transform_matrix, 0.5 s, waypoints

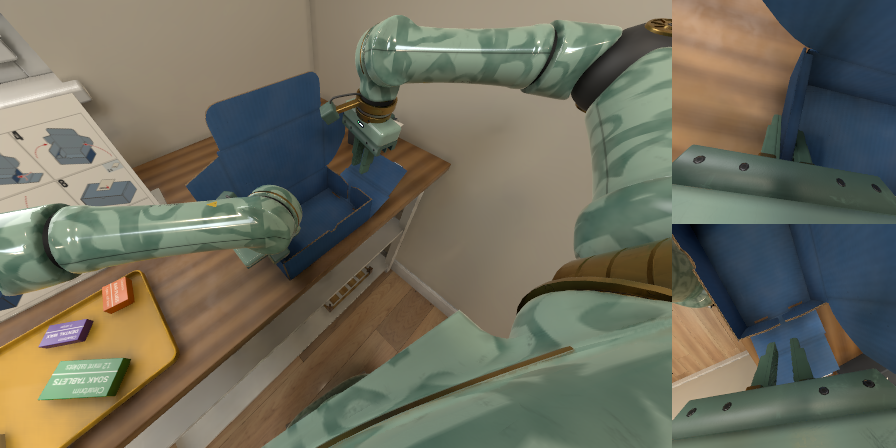R 511 -286 925, 13 3 -99, 99 7 13, 19. L 476 -29 821, 43 10 -90, 23 -97 0, 10. Base. Camera 182 -37 1243, 52 -30 -80, -49 -87 0
right matrix: -0.075 0.988 0.133 0.511 0.997 0.072 0.030 -0.286 0.021 0.135 -0.991 0.925; gripper: 0.019
left matrix: 0.875 0.226 0.428 0.476 0.204 -0.974 0.097 -0.029 0.439 0.003 -0.899 0.821; gripper: 0.010
base: 0.000 0.000 0.000

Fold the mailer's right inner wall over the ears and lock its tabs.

right matrix: 0.524 0.852 -0.015 0.521 0.851 -0.522 0.062 -0.339 0.045 -0.045 -0.998 0.941; gripper: 0.016
left matrix: 0.864 0.231 0.447 0.479 0.205 -0.973 0.107 -0.027 0.459 -0.001 -0.888 0.811; gripper: 0.009
